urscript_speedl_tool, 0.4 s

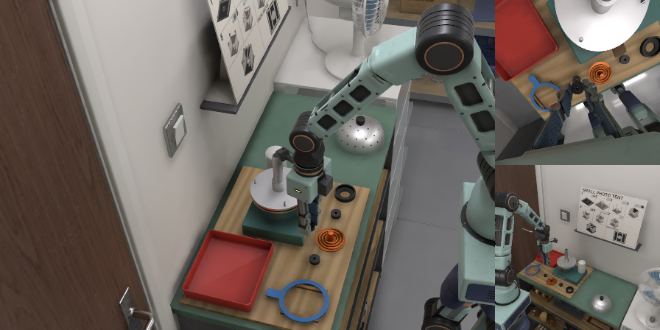R 45 1195 1016, -1 100 0, 55 0 83, 25. Base. Camera 2188, -6 70 71, 100 8 0

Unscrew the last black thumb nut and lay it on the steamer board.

speedl(in_tool([-0.149, 0.035, 0.146, 0.00, 0.00, 0.00]), a=5)
rq_move(255)
set_base([0.000, 0.000, 0.000])
